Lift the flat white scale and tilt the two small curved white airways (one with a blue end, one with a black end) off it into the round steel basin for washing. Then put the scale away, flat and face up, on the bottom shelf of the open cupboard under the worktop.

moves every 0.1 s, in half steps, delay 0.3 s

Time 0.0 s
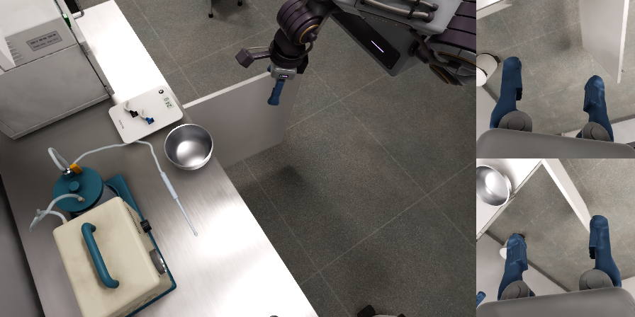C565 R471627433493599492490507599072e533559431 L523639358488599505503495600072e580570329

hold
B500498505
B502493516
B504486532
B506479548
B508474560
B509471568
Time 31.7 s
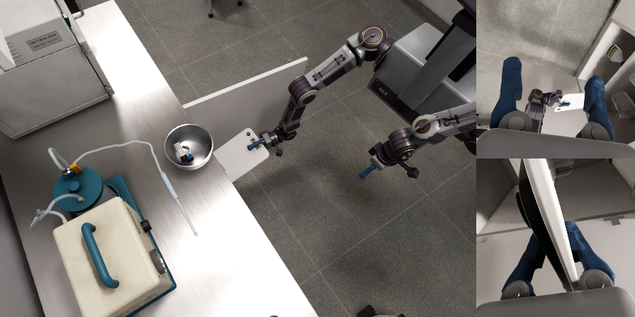C565 R518794396409514460487401495014e563719418 L612725344495600500418496443072e658624344

L496500501
hold
hold
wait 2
L500502500
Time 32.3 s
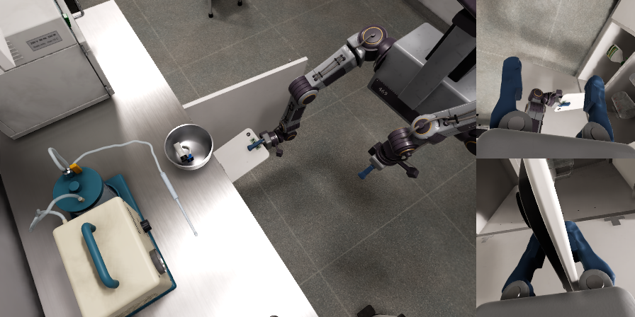C565 R518794396409514460487401495014e563719418 L612725344495600500418496443072e658624344

R499504502e502504494 L500506500e501506498
R499510502e502512494 L500512500e501514498
R500520500e501520496 L500522500e502522499
R501528498e498528499 L498530499e502530501
R498538499e498538499 L498538499e502540501
R498546499e498546499 L498546499e502548501
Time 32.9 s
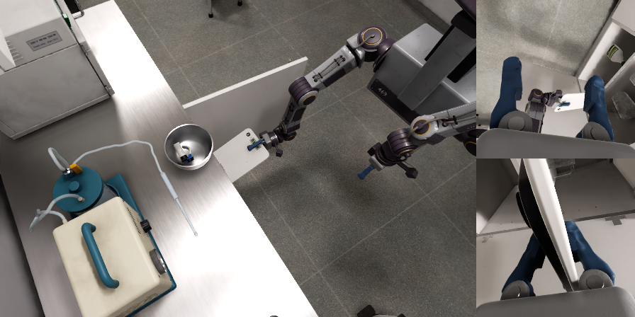C565 R518795397409514460487401494014e563719418 L612726345495600500418496443072e658625344

R498554499e500554500 L500554500e500554500
R500560500e502562501 L500562500e496558499
R500568500e506568502 L500570500e490562497
R500566500e506566502 L500568500e492562498
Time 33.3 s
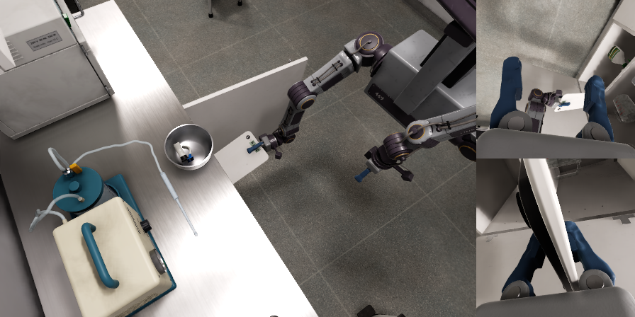C565 R518802396409514460487401494014e563725418 L612732344495600500418496443072e658631344

R500562500e504564501 L500566500e494560498
R500558500e500558500 L500560500e498558499
R498558499e502560501 L498560499e498558499
R498554499e498556499 L498556499e502556501
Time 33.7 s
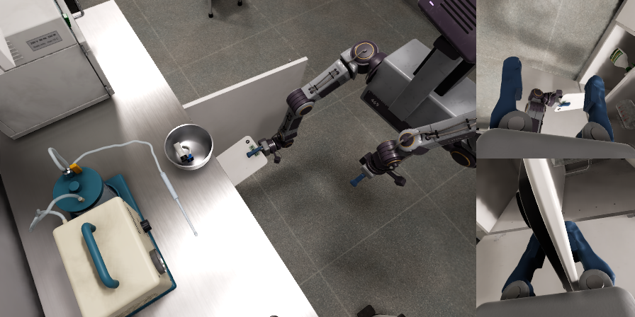C565 R518812396409514460487401494014e564736418 L612743344495600500418496443072e657641344

R498554499e498556499 L498556499e502556501
R500556500e498556499 L500556500e502556501
R499558502e500558500 L500558500e500558500
R499560502e502560501 L500560500e498558499
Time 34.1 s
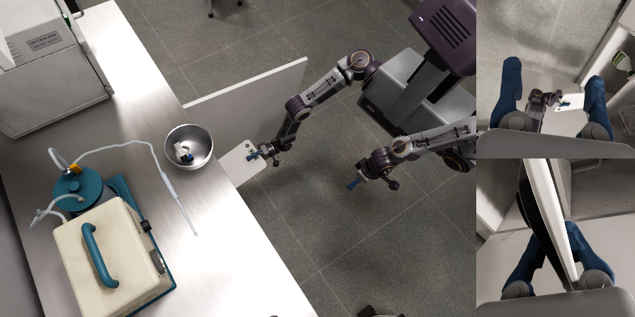C565 R518822396409514460487401495014e564746418 L612753344495600500418496443072e657650344

R500556500e500558500 L498558499e500558500
R498558499e500558500 L498560499e498558499
R498554499e498556499 L498558499e502558501
R498558499e500558500 L500560500e500558500
